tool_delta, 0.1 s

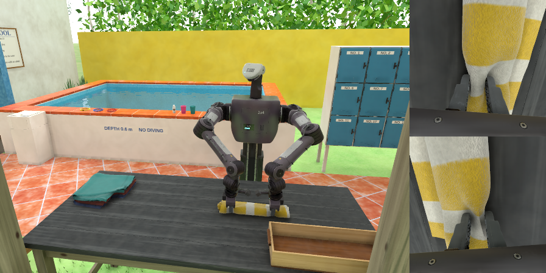R 138 864 1267, 5 95 31, -15 32 -94, 20. L 355 864 1239, 5 95 31, 15 -31 94, 22. Base. Camera 898, 0 34 94, 100 1 0

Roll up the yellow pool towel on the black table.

R500517496493499500495 L499483496507499500495 B500500500
